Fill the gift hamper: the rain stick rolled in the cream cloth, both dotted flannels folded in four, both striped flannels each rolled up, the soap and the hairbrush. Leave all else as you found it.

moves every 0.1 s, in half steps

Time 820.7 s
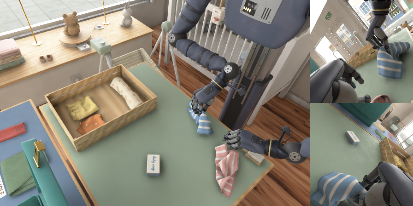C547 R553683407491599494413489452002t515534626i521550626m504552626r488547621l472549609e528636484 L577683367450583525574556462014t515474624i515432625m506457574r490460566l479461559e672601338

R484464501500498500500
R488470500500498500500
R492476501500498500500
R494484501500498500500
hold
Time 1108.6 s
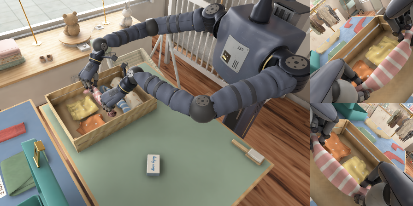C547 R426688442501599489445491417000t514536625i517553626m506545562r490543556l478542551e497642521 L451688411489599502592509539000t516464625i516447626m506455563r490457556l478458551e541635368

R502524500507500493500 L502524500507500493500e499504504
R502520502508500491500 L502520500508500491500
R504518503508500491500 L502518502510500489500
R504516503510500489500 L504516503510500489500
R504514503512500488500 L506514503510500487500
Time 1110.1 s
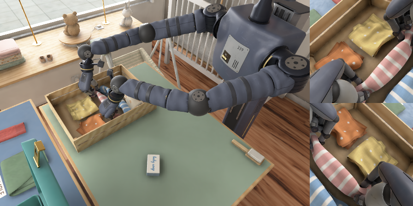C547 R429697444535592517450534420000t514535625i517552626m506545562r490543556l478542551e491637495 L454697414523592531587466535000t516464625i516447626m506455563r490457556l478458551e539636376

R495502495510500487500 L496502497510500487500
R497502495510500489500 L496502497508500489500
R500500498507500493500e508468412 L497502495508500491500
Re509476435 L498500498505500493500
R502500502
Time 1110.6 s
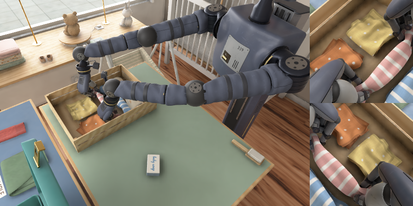C547 R429697444542588524453543423000t514535625i517552626m506545562r490543556l478542551e492630474 L454697414533586538583455532000t516464625i516448626m506455563r490457556l478458551e537634386

hold
hold
hold
R500498500t502514495i502486495m500500501r500499501l500500501e496510526 L500498500t500485495i503515494m500500501r500500501
Rt501505497i500498498m500499505r500498503e493516545 Lt500495497i501503498m500501505r501502503l501501503
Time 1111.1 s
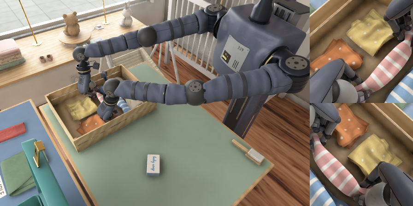C547 R429697444542588524453543423000t514535625i516552626m506545563r490543556l478542551e492630474 L454697413532587538583455532000t517464625i517447626m506455563r490457556l478458551e537634386

R500496502t501494500i499511500m500498508r500499505l501499504 L500496500500500502500t498506499i498489500m500502508r500501505l501503505
R502498502t501491500i498520501m500500506r500499505l501498505 Lt498510499i497485499m500500506r500501505l500502504
R500496498t500490500i498521499m500500506r500499504 L500498498500500502500t498512500i497484499m500500506
R500496498t500494500i499509499m500500505r500500502 L502498498t500507501i499492500m500501503r500500502l500500502
R500496500t500498500m500500503r500500502l500500502 L502496500498500502500t500502500m500500502r500500502
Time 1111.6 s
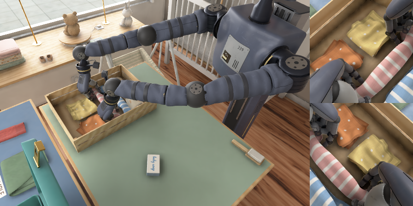C547 R429696444542588524453543423017t515525624i515570625m506543574r490541563l479540557e491631478 L454696413531587538584456532017t515476624i515431625m507457573r490459562l478461557e538634384

R500496502498500500500r500500502 L500496500m500500501r500500502l501500502
Rt500501500i500498500r500500502l500500502 L500496502500500502500t500499500i500501500r500500502
R500498500500500502500r500500502 L500498502500500502500r500500502l500500502
hold
R500498500r500499501l500499501 Lr500501501l500500501
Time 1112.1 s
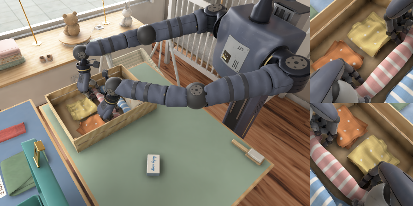C547 R429696444541588523453542423016t515525624i515569625m506544574r490541566l478540559e491632481 L454696414530588537585458533016t515475624i515431625m507457574r490459565l478461559e538634383

Lr500501501
hold
Rt500498500i500502500 Lt500502500i500499500
Rt500493500i500507500 L500498498t500507500i500494500
R500498500498500500500i500506500 L500496498i500494500
R500496500498500502500 L500494498498500502500
R500494498 L500492498497500504500
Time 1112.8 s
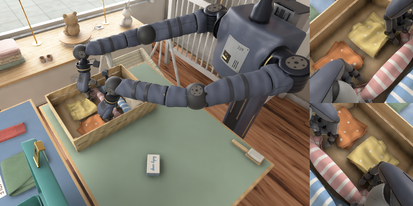C547 R429695444541589522453541422026t515519624i515575625m506544574r490540566l478539560e490632482 L454695413529589536585459533025t515481624i515425626m507457574r490460566l478461559e538634382

R500492500497500504500 L500490498495500503500
R498488498495500503500 L498488500497500504500
R498488500495500505500 L498488500497500504500
R498486498495500505500 L498488498495498505500
R498486498495500505500 L500486498495500505500e501486480
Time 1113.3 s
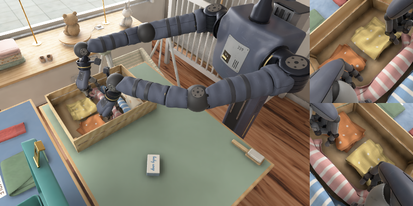C547 R428692443537591519451536421026t515518624i515575625m506544574r490540566l478539560e490633489 L453692413526591532586463535026t515481624i515425626m507457574r490460566l478461559e538633379

R498484498495500505500 L500484498497500506500e499488482
R498484500495502505500 L498482498495500505500
R498482500495502505500 L498482498495500505500
R500480500495500505500 L500478500495500507500
R500476500495500507500 L500476500495500507500
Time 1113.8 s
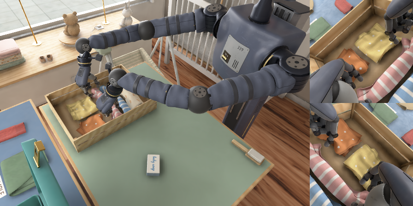C547 R427688443533593515449531420026t515518624i515575625m506544574r490540566l478539560e490634496 L453688412521593529588469536026t515481624i515425626m507457574r490460566l478461559e539631374

R502472500493500507500 L502472500495500507500
R502468500492500509500 L502468500492500509500
R502466502492500509500 L502466502492500509500
R502466500492500509500 L502468502492500509500
R502470500493500507500 L502472500495500507500
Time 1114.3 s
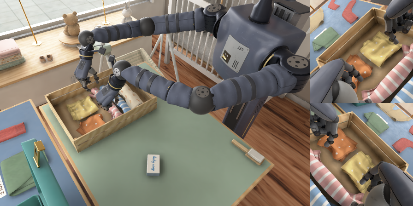C547 R427679443525597508447521418026t515518624i515575625m506544574r490540566l478539560e490634505 L453679412513597522590479538026t515481624i515425626m507457574r490460566l478461559e539627370

R502478500495500505500 L502478500495500505500
R500488500 L500486500
R500496500
R500498500
hold
hold
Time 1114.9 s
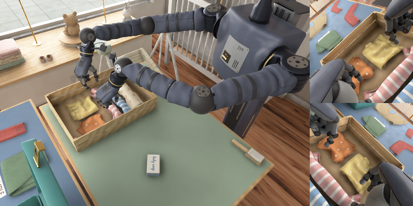C547 R427677443523597507447519418026t515518624i515575625m506544574r490540566l478539560e491633507 L453677412511597521590481538026t515481624i515425626m507457574r490460566l478461559e539626369

R500496500e501490504 L502496500
R500486500e499480504 L500486500e500482498
R500472500e500472502 L500472500e500468498
R502460498e500466500 L500460498e500462498
R502452498e500460500 L502452498e500460498
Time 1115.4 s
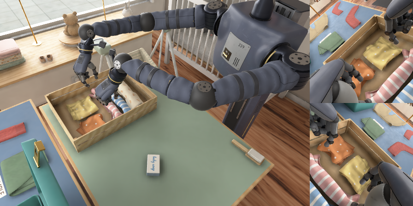C547 R427672443523597507446519418026t515518624i515575625m506544574r490540566l478539560e490628508 L453671412511597521590481538026t515481624i515425626m507457574r490460566l478461559e539620369

R502456500e500460500 L502456500e500460498
R500460500e500460500 L500460500e500460500
R500464500e500464500 L500466500e500464500
R500466500e500466500 L500466500e500466500
R500466500e500466500 L500464500e500466500
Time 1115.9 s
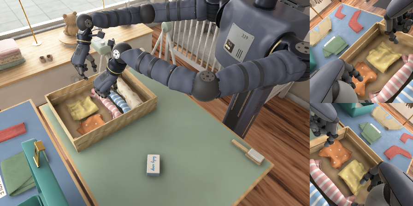C547 R427662443523597507447519418026t515518624i515575625m506544574r490540566l478539560e490617508 L453662412512597521590481538026t515481624i515425626m507457574r490460566l478461559e539610369

R500466500e500468500 L500466500e502466500
R500468500e502470500 L500470500e500470500
R500468500e502468500 L500470500e500470500
R500468500e502466500 L500466500e500466500
R502466500e502464500 L502464500e500464498
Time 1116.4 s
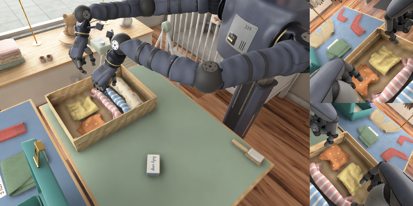C547 R427653443523597507446519418026t515518624i515575625m506544574r490540566l478539560e490609508 L453653412511597521590481538026t515481624i515425626m507457574r490460566l478461559e539601369

R502460498e502460500 L502460500e500460498
R500458500e500458500 L500458500e500460498
R500464500e500464500 L500464500e500464500
R500466500e502466502 L500466500e500466500
R500466500e502466500 L500468500e500468498
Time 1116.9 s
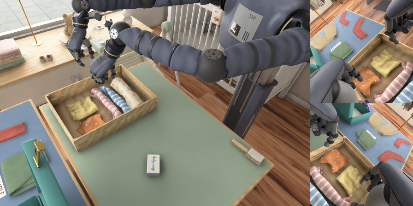C547 R427642443523597507447519418026t515518624i515575625m506544574r490540566l478539560e490599508 L453642412511597521590481538026t515481624i515425626m507457574r490460566l478461559e539591369

R500468500e502466500 L500468500e500466500
R502474500e502468500 L502474500e502468500
R502486500e502480500 Le500480500
L500498500
hold
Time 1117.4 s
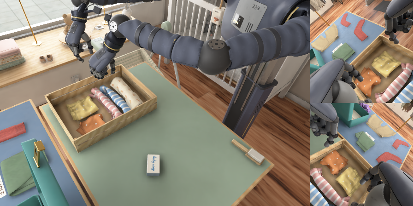C547 R428637443523597507447519418026t515518624i515575625m506544574r490540566l478539560e490593508 L453637412511597521590481538026t515481624i515425626m507457574r490460566l478461559e539585369

hold
hold
hold
Lt500502500i500497500m500500502
Lt500509501i502488501m499498516
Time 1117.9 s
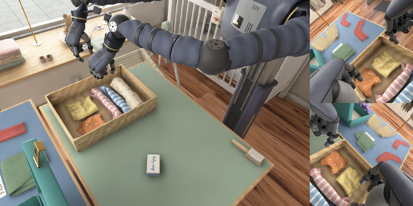C547 R428637443523597507447519418026t515518624i515575625m506544574r490540566l478539560e490593508 L453637412511597521590481538026t515482624i515424626m507457574r490460566l478461559e539585369

Lt500520501i504480501m498482538
Lt500526499i507475499m499451546
Lt500521497i506484498m501442532
Li505490497m502460511
Li502497499m501480501
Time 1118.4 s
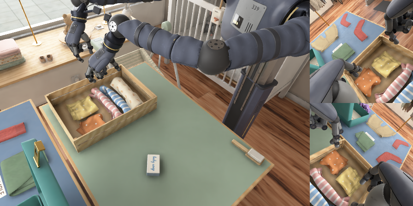C547 R427637443523597507447519418026t515518624i515575625m506544574r490540566l478539560e490593508 L453637412512597521590481538095t515510623i523399626m506401626r490460566l478461559e539585369

hold
Lm500496500
Rt500499500i500502500m500500501
Rt500493501i501509501m499501510
Rt500482501i503516501m498512533
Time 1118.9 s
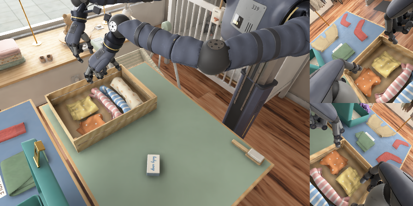C547 R427637443523597507447519418033t515514625i516581626m506544581r490540566l478539560e490593508 L453637412512597521590481538096t515512623i523396625m506394625r490460566l478461559e539585369

Rt500475499i505524499m498541547
Rt500477498i505518499m499554539
Ri506511498m502548516
Ri504506499m502527502
hold
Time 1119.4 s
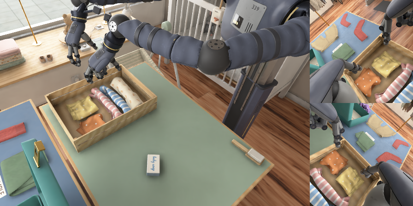C547 R427637443523597507447519418096t515488623i523602626m506603626r490540566l478539560e490593508 L453637412512597521590481538096t515512623i523396625m506394625r490460566l478461559e539585369

hold
R506500491499498504500t500501500i500502499m500500499 L512500490498500502500t500488502i500506501m500506500
R513502482499498506500 L524504480497498504500t500482502i500512501m500512500
R523504471497498508500 L538508466495498505500t500484501i500510500m500512500
R529506462496496510500 L550512457495498507500t500489500m500512500
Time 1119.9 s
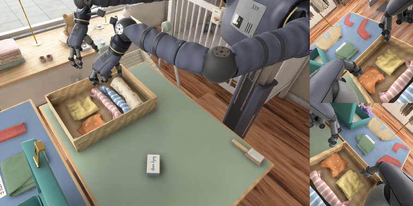C547 R430638438519598506447515416096t515489623i523601626m506605625r490540566l478539560e491594509 L458638407508598518591485540072t515495625i523408626m506406625r490460566l478461559e542586362

R533508457496494513500 L558514453494496509500i500506499m500511500
R534510451496494513500 L565516452492496509500t500494500i501500500m500502500
R536510451494494513500 L567518452493496507500t501491500i500502500m500502500r500500498l501500499e544504430
R537512449494494511500 L567520452493496507500t501500500i500503500m500503500r500499500l501500500
R536512451496494512500 L567522452493496505500t500503500i500503500m500504500r500500501
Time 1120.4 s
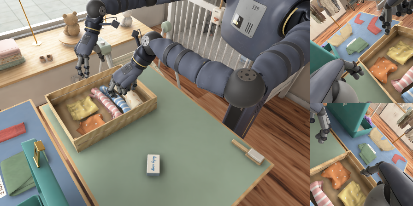C547 R439641426507600502451505413096t515489623i523601626m506605625r490540566l478539560e492598511 L475643395499599512590495544059t515487624i523413626m506414625r490459565l479461559e553588343

R539514450496492510500 L568524455493496505500i500504500r500500501
R537514449497492508500 L568522456493496503500
R536516451497492508500e501508484 L570524459495496503500e549506451
R536516451497492506500 L568524458496494501500
R536514451499492504500 L568526458496494499500
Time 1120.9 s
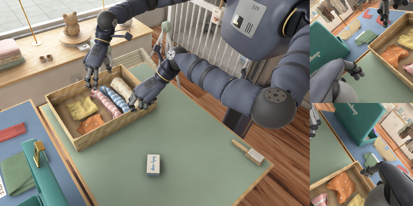C547 R448644414500600500456500410096t515489623i523601626m506605625r490540566l478539560e493602507 L491648384496600507588500548060t515490624i524416626m506416625r490460566l479461559e567591330

R537516449500492502500 L569528461496496497500
R537518449500492500500 L571530463498496498500
R539522450500490500500 L573532463498494498500
R541522450500488500500 L575536464496494497500e556506471
R543522450500488500500 L577538466496494497500
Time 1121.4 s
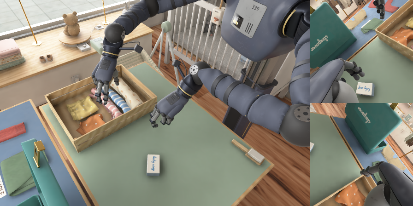C547 R458649400500600500465500406096t515489623i523601626m506605625r490540566l478539560e493605498 L511657374497600504586500552060t515490624i524416626m506416625r490460566l479461559e582594321

R543524450500488500500 L578540468498492498500
R545526451500486500500 L580542471498492498500
R545526451500486500500 L580540471496494497500
R543526450500488500500 L580540473496494497500
R542526452498488500500e508508463 L579542475498492498500e559506487
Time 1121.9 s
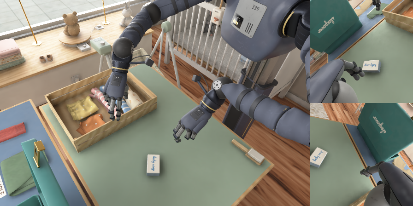C547 R470656387500600500476500403096t515489623i523601626m506605625r490540566l478539560e495609487 L532667366498600502582500557060t515490624i524416626m506416625r490460566l479461559e599598316

R544526455498488500500 L581540479498492498500
R542526456500488500500 L578538480498494498500
R542528456500490500500 L578536484498494500500
R537526458500490500500 L576532484498494500500
R535526459500492500500 L573528488
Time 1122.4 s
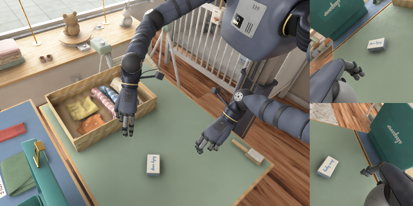C547 R482664374500600500487500401096t515489623i523601626m506605625r490540566l478539560e499612477 L555678361499600500578501562060t515490624i524416626m506416625r490460566l479461559e615599314

R535524461500492500500 L570524491500496498500e547494498
R535526461500492500500 L574522494500494500500e545492499
R535526461500494500500 L576522496
R535524461498494502500 L579520499500496500500
R535524461498494502500 L579518499500496500500
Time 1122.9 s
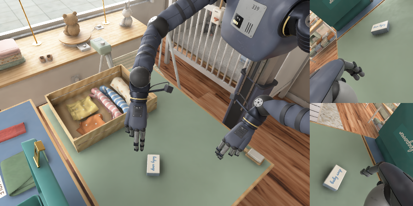C547 R491671363499600500493500400096t515489623i523601626m506605625r490540566l478539560e504615467 L575684360499600500576501565060t515490624i524416626m506416625r490460566l479461559e628598314

R533524461500494500500 L579518501500496500500
R531526462500496500500 L577518502500496498500
R530526466500496500500e516496464 L574516506500496498500
R527526470500496500500e512488465 L570514507500496500500
R523522473500496500500e509484467 L563514508
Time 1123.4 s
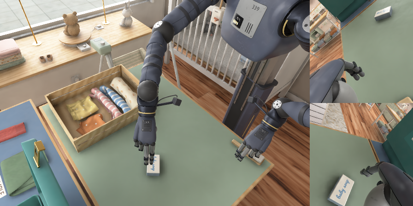C547 R499678354500600500498500400096t515489623i523601626m506605625r490540566l478539560e509615456 L594688361499600500573500568060t515490624i524416626m506416625r490460566l479461559e639596316

R520522477e513488472 L558514507500498500500
R517522483498498500500e514498478 L547514508
R514522486 L539514508
R511520492 L529512511e511510506
R507516495 L523510510e513510506
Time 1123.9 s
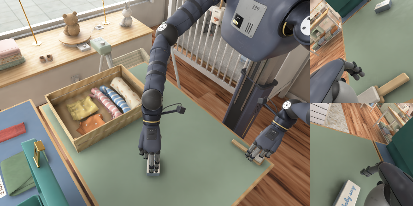C547 R503684350500600500499500400096t515489623i523601626m506605625r490540566l478539560e513615451 L605691363499600500573501568060t515490624i524416626m506416625r490460566l479461559e642597317

R505512497 L515506507e511508508
R502510498 L508504503
L504502503
hold
hold
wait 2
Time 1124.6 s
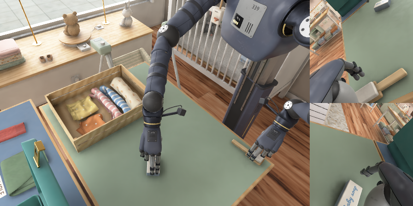C547 R503685350500600500499500400096t515489623i523601626m506605625r490540566l478539560e514616450 L607692364499600500573500568060t515490624i524416626m506416625r490460566l479461559e643598318

hold
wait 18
R500504500t500501501i500502500m501498501 L500502500t500499500i500501500m500502500
R498510500t501499500i501504499m501501501 L500504500t500497500
R498518500 L500508502t500492500i500503500m500504500r500500498l500500499
R498522500i500502499 L502510502498500498500t500498500i500500499m500501500r500500499l499500500
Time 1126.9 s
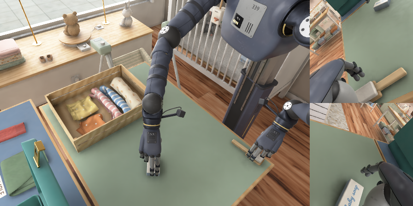C547 R503688350500600500499500400096t515488623i524605624m507606626r490540566l478539560e515616449 L607694364499600500573500568053t515486624i523417626m506419626r490460565l479461559e643599318

R498524500t500499500 L502512502t500501500i500501500r500500501l500500501
R498524500 L500512502r500500501l500500501
R500524500 L500514502t500502500
R500524500 L500514500
R498522500 L500512500
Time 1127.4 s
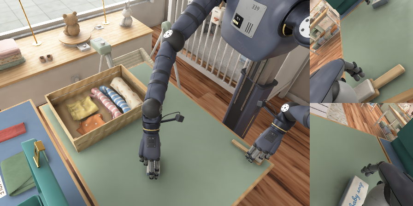C547 R503694350500600500499500400096t515488623i524606624m507606626r490540566l478539560e520619446 L607697364500600499573500568055t515488624i523418626m506418626r490460566l478461560e642602319

R500518500 L500512500
R500516500 L500512500
R500514502 L500510502
R500510500 L502506502
R500506500 L502504500
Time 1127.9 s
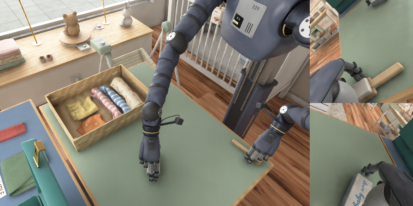C547 R503698350500600500499500400096t515488623i524606624m507606626r490540566l478539560e523620444 L607700365500600499573500568055t515488624i523418626m506418626r490460566l478461560e641604319

hold
hold
L500500500
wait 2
R500500500t500505501i500491501m500495499 Lt500495500i500504500m500505500
hold
Rt500506501i500492501m500496500 Lt500495500i500505500m500505500
Rt500507500i500494500m500494500 Lt500496500i500505500m500505500
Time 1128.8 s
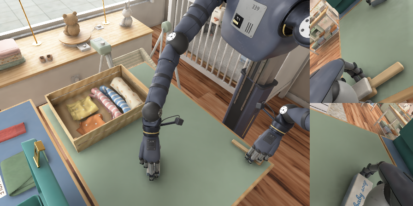C547 R503698350500600500499500400092t515492624i523597625m507602625r490540566l478539560e523620444 L607700364500600499573500568047t515484624i523421626m506423626r490460566l478461560e641604319

Rt500506500i500494500 Lt500496500i500506500m500505500
Rt500505500i500495500m500495500 Lt500496500i500506500m500505500
Rt500506500i500494500m500495500 Lt500499500i500506500m500502500
Rt500501500i500499500m500495500 Lt500497499i500502499
Rm500495500 Lt500492499i500502499m500503499r500500498l501500498
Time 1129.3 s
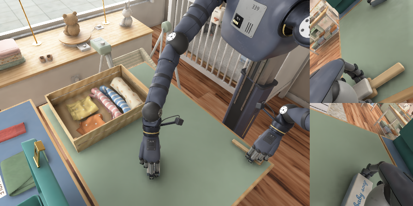C547 R503698350500600500499500400078t515499624i524591625m507594625r490540566l478539560e523620444 L607700364500600499573500568040t515482625i524428626m506427626r490460566l478461560e641604319

Rm500495500 Lt501487498i500504499m500505498r500500497l501500497
Rm500495500 Li499505499r500500497
Rt500507501i500497500m500499500 Lt501488498i499507499m500506498r500500497l501500497
Rt500512501i500495500m500498500r500500498l501500498 Lr500500497
Rt500516501i500493501m500496500r500500497 Lr500500497l501500498
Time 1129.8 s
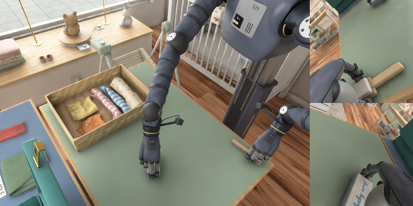C547 R503698350500600500499500400076t515499624i524590625m507591625r490540565l478539559e523620444 L607700364500600499573500568038t515480624i523428625m506428625r490460562l479461556e641604319

Rm500494500r500500497l501501497 Lr500500497l500500498
Rr500500497
Ri499492500r500500497l501500498 Lt501488498r500499497l500500498
Rr500500497l500500498
hold
Rr500500497l500500498 Lr499499499l500499499
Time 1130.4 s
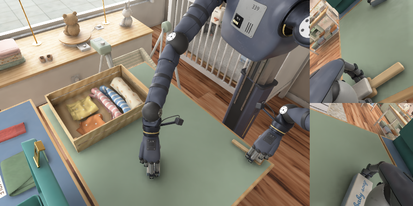C547 R503698350500600499499499400075t515500624i523590625m507591625r490540560l479540555e523620444 L607700364500600499573500568038t515481624i523428625m506428625r491459558l479461553e641604319

hold
Rr500501498l500501498
Lr500499499l500499499
hold
Rr499501499l500501499
hold
hold
Rr500501499
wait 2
R500496500 L500498500
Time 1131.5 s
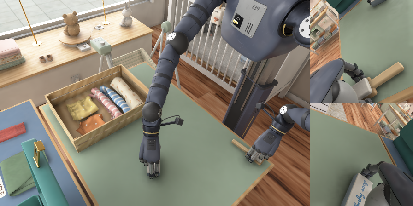C547 R503698350500600499499499400075t515500624i523590625m507591625r490542556l478542551e523620444 L607700364500600499573500568038t515481624i523428625m506428625r490458556l478459551e641604319

R500492500 L500494500
R500488500 L500490500
R500484502 L498488500
R500480502 L498484502
R500478500 L498484502
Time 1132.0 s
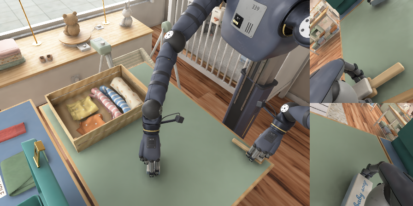C547 R503695350500600499499499400075t515500624i523590625m507591625r490542556l478542551e521619446 L607697364500600499573500568038t515481624i523428625m506428625r490458556l478459551e642603319

R500478500 L498484500
R500482500 L500486500
R500486500 L500490500
R500488500 L500492500
hold
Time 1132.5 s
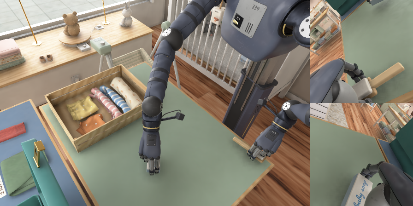C547 R503691350500600500499500400075t515500624i523590625m507591625r490542556l478542551e518618447 L607694364500600499573500568038t515481624i523428625m506428625r490458556l478459551e643600318

Rt502514500m499494499r500501499l500500499
hold
hold
hold
R499490504 L492498497
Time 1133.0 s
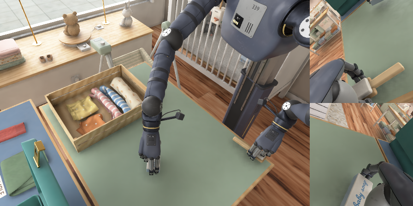C547 R503691350500600500499500400075t516500624i523590625m506590625r490543555l478542550e518618448 L607694364500600499573500568038t515481624i523428625m506428625r490458556l478459551e643600318

R496480510500502500500t499514501e477488516 L483494495
R490468514500504500500 L471488491
R485462520500504500500 L462486488
R482454523500506500500 L454484486
R480452525500508500500 L448480485
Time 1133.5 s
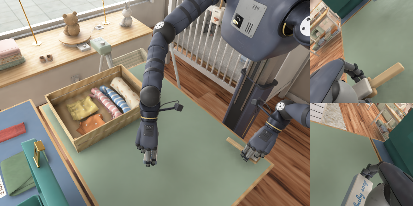C547 R500682354500600500496500400075t515500624i523590625m506590625r490543555l478542550e510614454 L598691361500600499573500568038t515481624i523428625m506428625r490458556l478459551e642598317

R477452527500508500500 L448478485
R477456531502508500500 L446478485
R474456532500508500500 L443476487
R472460534500510500500 L441474488e477496492
R468464535500510500500 L441474488500498500500
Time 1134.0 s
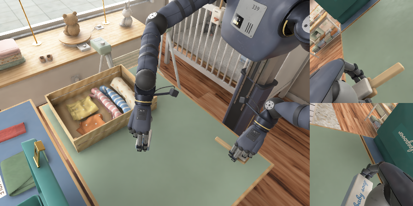C547 R492670362499600500486499401075t515500624i523590625m506590625r490543555l478542550e502610464 L582685357500600499573500569038t515481624i523428625m506428625r490458556l478459551e638596316

R464466537500510498500 L437472488
R461466540500512498500e477480539 L437470490
R459466540500514500500e477476539 L435468489
R455466541502514500500 L435466491500498502500
R452470543502514500500 L432464493
